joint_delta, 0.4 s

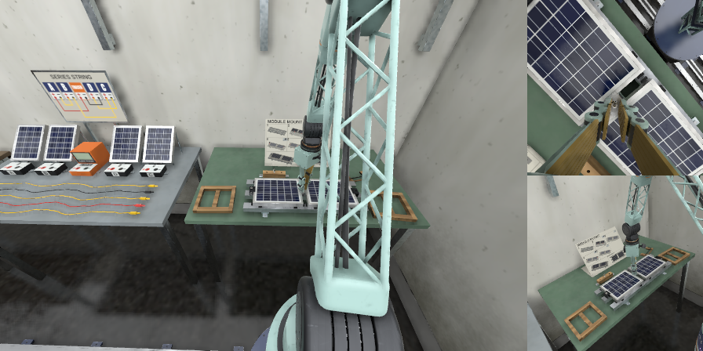R joints 46 38 121 -1 20 -45, 479 -470 915, 1 -1 -100, 1 100 -1, 15. Torso joints 166. Base. Camera 45 156 1605, 59 -49 -64, -64 -77 0

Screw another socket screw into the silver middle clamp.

R507501494513513738485 B500500500
